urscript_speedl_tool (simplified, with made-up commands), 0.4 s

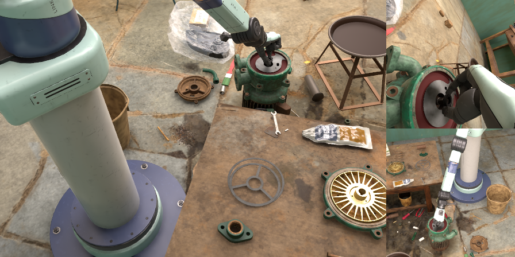R 221 873 1040, 32 94 -7, 42 -8 90, 13, tips 11 23 125, 18 57 124, 7 45 63, -10 43 56, -22 42 51. Camera 1187, -5 77 64, 100 6 0

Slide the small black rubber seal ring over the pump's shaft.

speedl(in_tool([0.010, -0.010, -0.001, -0.05, 0.01, 0.02]), a=5)
rq_move(255)
set_thumb([-0.001, -0.006, 0.004])
set_index([-0.002, 0.005, 0.002])
set_middle([0.000, 0.000, 0.000])
set_ring([0.000, 0.000, 0.000])
set_little([0.000, 0.000, 0.000])
